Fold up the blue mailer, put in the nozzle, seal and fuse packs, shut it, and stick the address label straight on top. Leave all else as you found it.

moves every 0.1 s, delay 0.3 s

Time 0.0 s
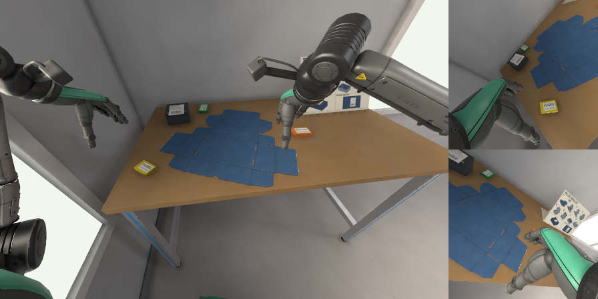C541 R539556335500600500519500598096t515488623i521606624m504606625r487607622l472604602e602539270 L417554338500600500483500402096t515512623i521394624m504394625r487393622l472396602e397576272

hold
B503496503
B511485511
B520472520
B527463526
B530461528
B527464526
B519474519
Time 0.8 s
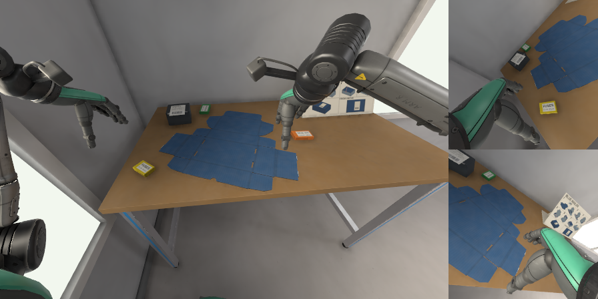C541 R539556335501600501519499598096t515488623i521606624m504606625r487607622l472604602e602540269 L417555339501600500483500401096t515512623i521394624m504394625r487393622l472396602e397576272

B509488510
hold
hold
R498499499
hold
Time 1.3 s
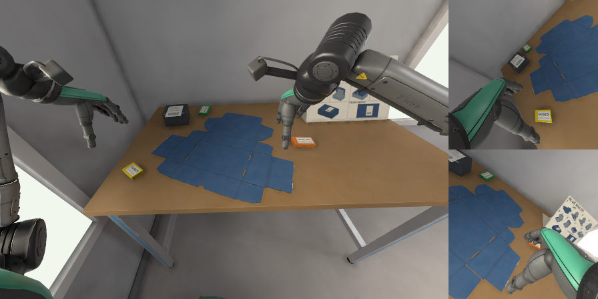C541 R538556335500600500519500598096t515488623i521606624m504606625r487607622l472604602e601539269 L417554338500600500483500402096t515512623i521394624m504394625r487393622l472396602e396576272

hold
hold
hold
hold
Ri499500500m500493500r500499500
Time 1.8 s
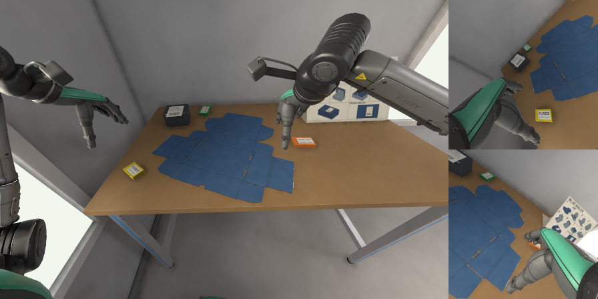C541 R538556335500600500519500598096t515488623i521606624m504606625r487607622l472604602e601539270 L417554338500600500483500402096t515512623i521394624m504394625r487393622l472396602e397576272

Ri497500500m500467494r500480501l501492504
Ri495500500m501444473r501448487l503463506
Ri495500500m502448456r502437457l507439486
Rm501470460r502456447l507444457
Rr502484459l505472452
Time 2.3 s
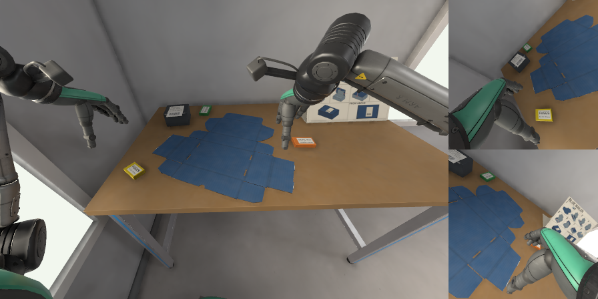C541 R539556335500600500519500598093t515488623i519606624m504586623r487595623l472600605e602539270 L417555339500600500483500402096t515512623i521394624m504394625r487393622l472396602e397576272

Rm501498492r501498486l501496471
Rm501500494r500500498l500501493
Rr500500498l500500498
Rm500500497r500501496l500500498
Rl500500498
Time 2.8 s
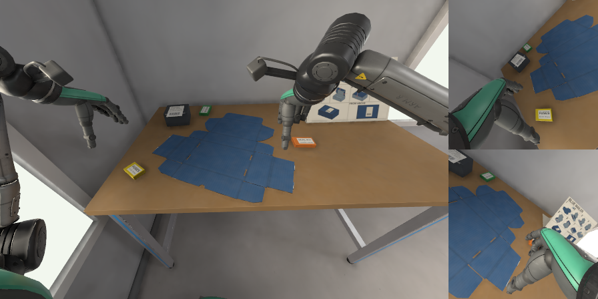C541 R539556335500600500519500598072t515488623i515605624m506543578r490539569l479539562e602539270 L417555339500600500483500402096t515512623i521394624m504394625r487393622l472396602e397576272

R499500500
R495501499499500503500
R487503498499499506500e499500501
R479505497498499510500e498500502
R471506495496499514500e497500503
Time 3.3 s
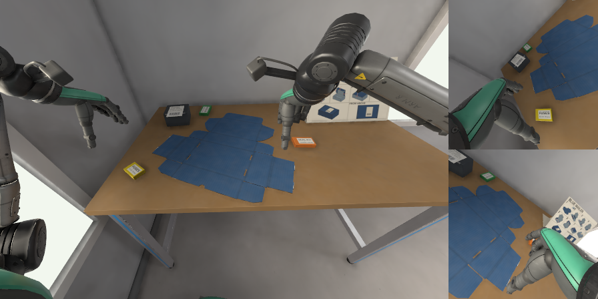C541 R538556335500600500519500598072t515488623i515605624m506543574r490540566l479539560e602539270 L417555339500600500483500402096t515512623i521394624m504394625r487393622l472396602e397576272

R462506492494499519500e496501503
R455505488491499523500e496501503
R448504484489500527500e495501504
R443501480485502531500e494502505
R439495476480504534500e493502505
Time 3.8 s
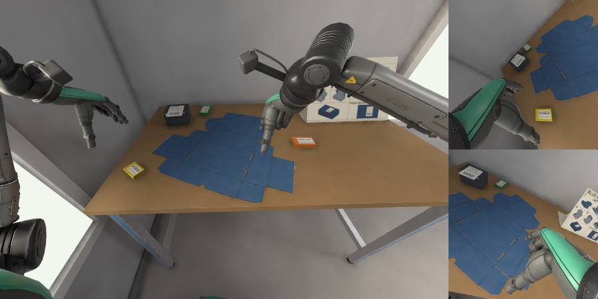C541 R523559333476597493516511598072t515488623i515605624m506543574r490540566l479539560e600540271 L417554338500600500483500402096t515512623i521394624m504394625r487393622l472396602e397576272

R437488473475506536500e492502506
R436482471470508538500e491502506
R439475471464511539500e491503506
R443466474457513540500e490503506
R449461481450515539500e489504507
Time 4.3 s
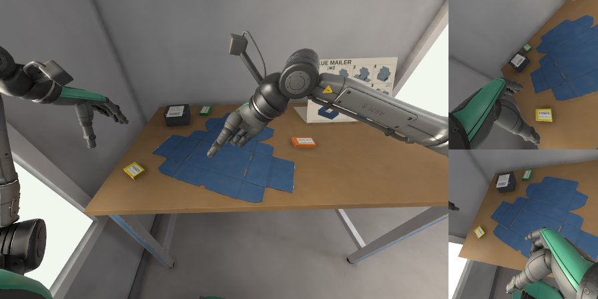C541 R491555320428563470505548588072t515488623i515605624m506543574r490540566l479539560e597540274 L417554339500600500483500402096t515512623i521394624m504394625r487393622l472396602e397576272

R457458491444517538500e488504507
R464459502439518536500e488504507
R472464513434519534500e487504507
R479474525429519532500e486504507
R486487536426520530500e486504506
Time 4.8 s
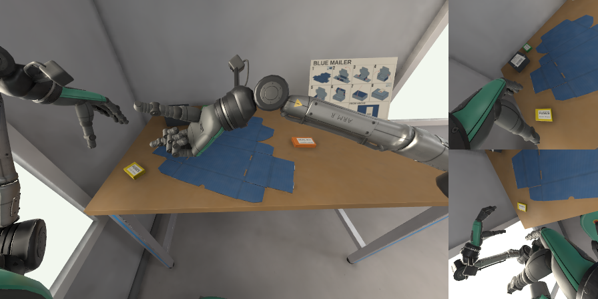C541 R463534311405476479471592527072t515488623i515605624m506543574r490540566l479539560e591541278 L417555339500600500483500402096t515512623i521394624m504394625r487393622l472396602e397576272

R495495540431520528500
R506494536444521527500
R515491533450522527500
R518493533448522529500
R518501531444522531500e492496504
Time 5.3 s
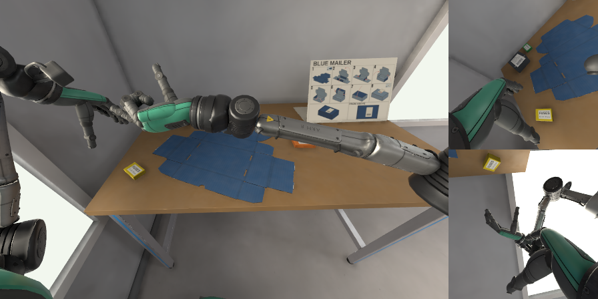C541 R457524330437454562423544454072t515488623i515605624m506543574r490540566l479539560e584542281 L417555339500600500483500402096t515512623i521394624m504394625r487393622l472396602e397576272

R518510526444522532500e490495505
R518517519447523531500e490494505
R519524511450524530500e490495504
R519527503454524528500e489494504
R518529496457525525500e491494503
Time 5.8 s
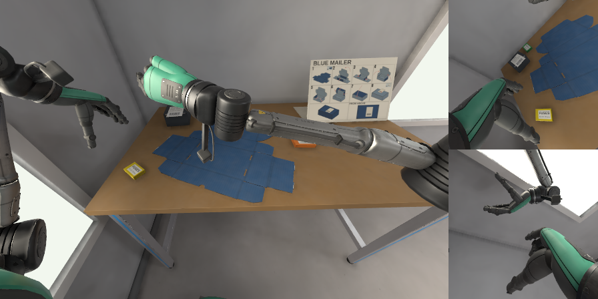C541 R467527346480513597408463487072t515488623i515605624m506543574r490540566l479539560e581540283 L417555338500600500483500402096t515512623i521394624m504394625r487393622l472396602e397576272

R518530490461526522500e489494504
R517527485465527519500e490493503
R517526482468526516500e491494503
R516522479472525513500e490494503
R516520478475524510500e491495503
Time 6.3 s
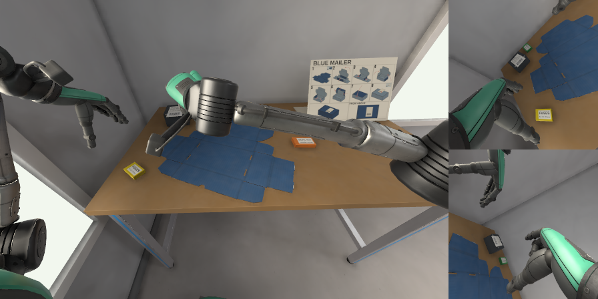C541 R477544345496574567443444560072t515488623i515605624m506543574r490540566l479539560e576537285 L417554338500600500483500402096t515512623i521394624m504394625r487393622l472396602e397576272

R516516478479523507500e492495502
R515513479483521505500e494495501
R513510480486518503500e494496501
R511507483488515501500e494497502
R509505486490512501500e494497502
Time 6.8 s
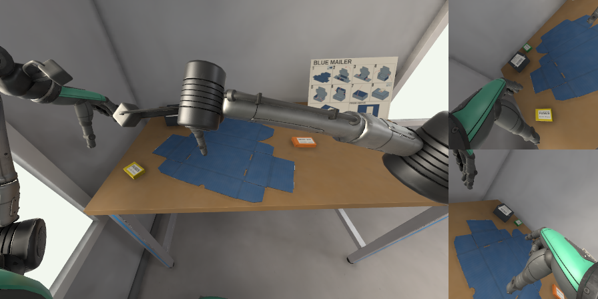C541 R485555333499595530486470595072t515488623i515605624m506543574r490540566l479539560e573535286 L417554338500600500483500402096t515512623i521394624m504394625r487393622l472396602e397576272

R507504489493510500500e496498501
R505502493496507500500e497498500
R503500496
hold
hold
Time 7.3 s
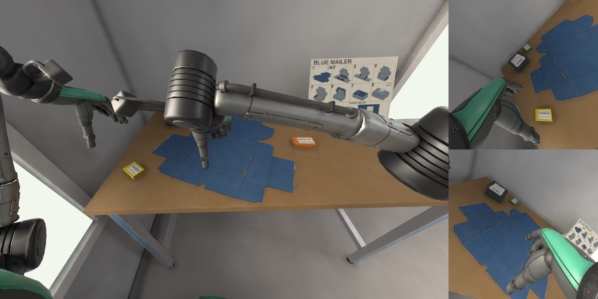C541 R490559325501599514509486599072t515488623i515605624m506543574r490540566l479539560e570534286 L417554338500600500483500402096t515512623i521394624m504394625r487393622l472396602e397576272

R500500500
hold
hold
hold
hold
hold
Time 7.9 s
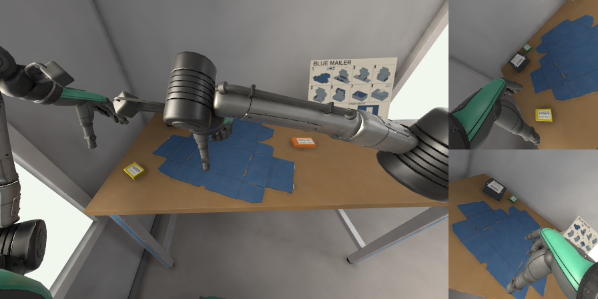C541 R491559324501599513511487599072t515488623i515605624m506543574r490540566l479539560e570534286 L417555339500600500483500402096t515512623i521394624m504394625r487393622l472396602e397577272

hold
R497503501t500503501i500492502e497497501 L512503506501508500500t500498501i500502501m500503500r500503500l500502501e494496498
R493507502t500508502i500486502e495495501 L524507512501516500500t500496501i500505501m500505500r500505500l500503502e488490496
R491509503t500511501i500484497e494494501 L530510515501520501500t500496501m500505500r500505500e486486496
R491509504t500512501i500488494e493494501 L531510515501520500500t500496501i500503501m500501500r500504500l500502501e488485499
R492509503t500509498i500490487 L531510515502520500500t500489502i500505501m500502500l500502501e496490505
R492509503t500509493i501489485 L530509515502520500500t500498500i500502500m500502500
R492508503t500511486i500496492 L531508516502520499500t500493501i500504500
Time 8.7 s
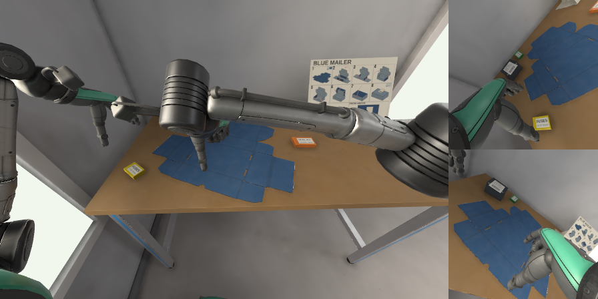C541 R488561325501599513511487599058t515495625i515592625m506543574r490540566l479539560e569532287 L425557343499600501466501406095t515509624i521399625m504398625r488398622l472398604e393573271

R492509503t500511484i500497494 L531509516502520499500t500485501i500507501m500505500
R492509503t501508491i500500499 L530509516502520500500t500503499i500498499m500501500
R491509503t500506501i502492496m500500499r500500499l500501499 L530509515502520500500i500496499
R491508502500500500500t499499501i500499499m500500501r500499500 L531508515502520500500m500498500
R492508503t499503498i500497499m500500499r500500499 L530509516502520500500i500498500
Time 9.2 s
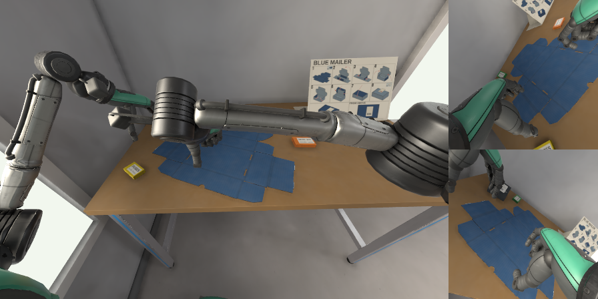C541 R484566327501599513511487599034t516513613i516579610m506543574r490540566l479539560e565533287 L440562351500600503435502424081t515499626i521404626m504401625r488400622l472400605e396570277

R492509503t501512492i501492497m500500497r500500498l500500498 L530509516502519500500
R491509503t501501496i500501501m500501500r500500501l500500501 L530509515502519500500
R491509503m500500501r500500501 L530508515502519500500
R492508503 L530508515502520500500
R492509502e493498500 L529509516502520500500
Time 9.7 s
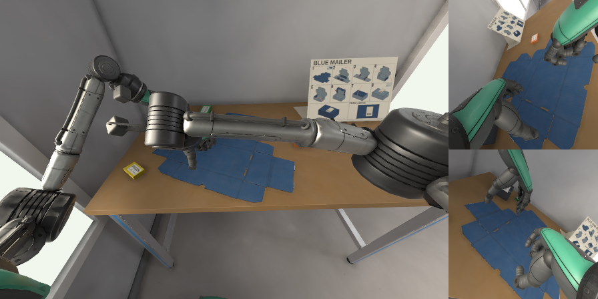C541 R480571328501599512511488599023t515520608i517573606m506543573r490540565l479540559e561535288 L456567359500600506413503451089t515505624i521400625m504401625r488400622l472400605e406569287

R492509502e492495500 L529509516502520500500
R491508503e492497500 L530508515502519500500
R491509503e493502500 L529510514502519500500
R493513503 L525513514502517501500
R494518502 L520519511502513501500
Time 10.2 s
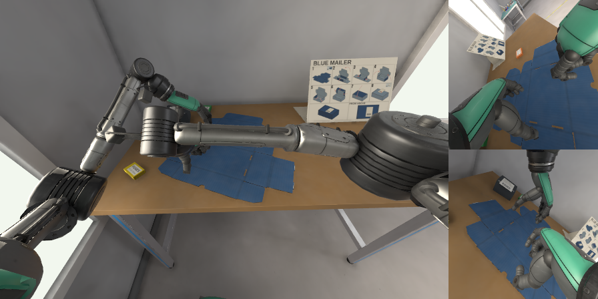C541 R475576330502599512511487599027t516517607i516576608m506544574r490540566l478539560e557535288 L471572367502600508401503485089t515505624i521401626m504401625r488400622l472400605e420566296

R497527501 L512528506502507500500
R499533499 L504537502
R499538499e500526498 L500542500
R499535500e499533496 L500539500500500500500
R500523500e500525496 L500525500
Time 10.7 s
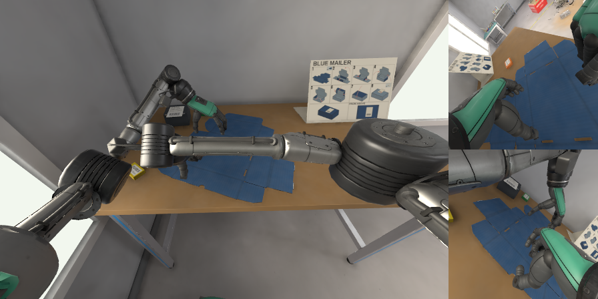C541 R472584332502599512511487599027t516517607i516576608m506544574r490540566l478539560e553539288 L483581374504600509401503511089t515505624i521401626m504401625r488400622l472400605e431561302

hold
R501500499
hold
hold
hold
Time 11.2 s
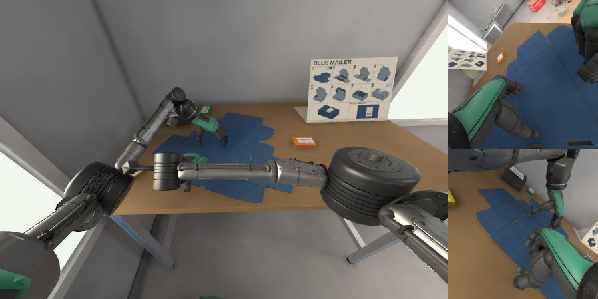C541 R472598331502599512511487599027t516517607i516576608m506544574r490540566l478539560e553550287 L483596374504599509401503512089t515505624i521401626m504401625r488400622l472400605e431567299

L500504500
L500509499
L499514499
L499515500
L500514501
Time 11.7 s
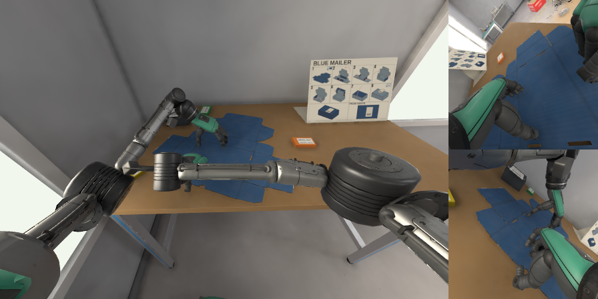C541 R472598331502599513511487599027t516517607i516576608m506544574r490540566l478539560e553550287 L483596374504599510401503511089t515505624i521401626m504401625r488400622l472400605e431567299

L499514500
R499501501499500500500 L498515500t499498501
L497516501
L497518501t500497501
L497519501t500497501
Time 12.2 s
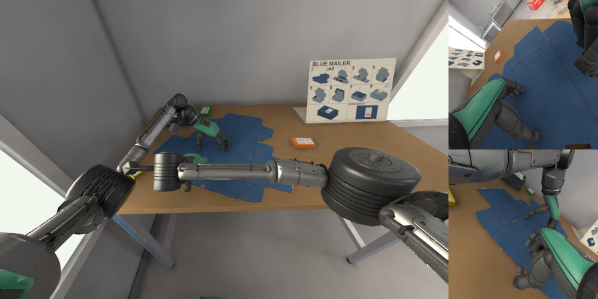C540 R472598332501599513511487599027t516517607i516576608m506544574r490540566l478539560e553550288 L483600374503599511401502511092t515508623i521401626m504401625r488400622l472400605e432569300

Lt500496501
L497520501
hold
Li501500500
Lt501495501
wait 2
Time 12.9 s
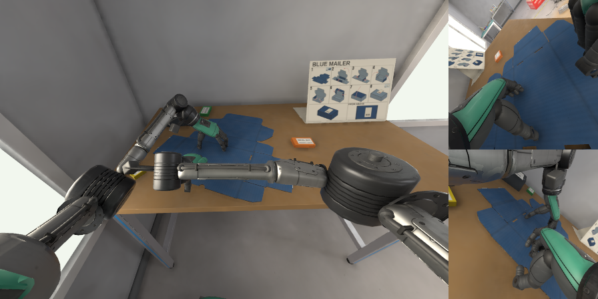C540 R472598332501599512511488599027t516517607i516576608m506544574r490540566l478539560e553550288 L483600375503599511401501511091t514507624i521401625m504401625r488400622l472400605e431569300

R500504503 Lm501500501
R499510503 Lt501494501
R498515504
R498516504 Li501501500
R499514503 Lt501493502
hold
R499504503 Li501501500
R499503503 Lt501492501
